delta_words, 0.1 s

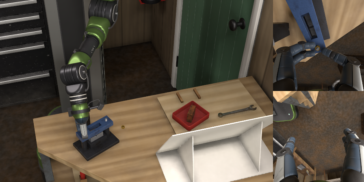R -561 1101 1056, 0 100 0, -8 0 -100, 126, tips 0 -75 146, 12 74 147, -12 74 147. L -193 1184 1071, 0 100 0, 26 0 -97, 14, tips 0 16 129, 12 -16 131, -12 -15 130. Base. Camera 1285, 0 67 74, 100 0 0

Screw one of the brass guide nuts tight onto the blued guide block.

R right 0 L right 0 ccw 6 open 1t500501500i500500500m500500500 B500500500
